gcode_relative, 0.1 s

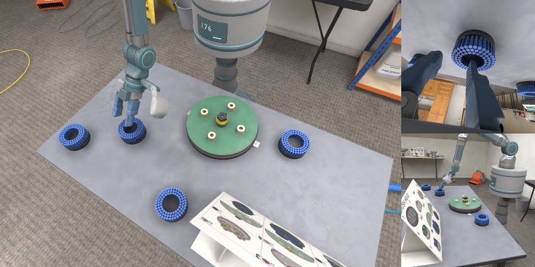R 672 -46 66, 58 -5 -82, 8 100 0, 52. Base. Camera 871 437 694, -41 -31 -86, -54 84 -5

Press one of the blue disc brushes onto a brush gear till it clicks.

G91 G1 X2.1 Y0.0 Z-6.5
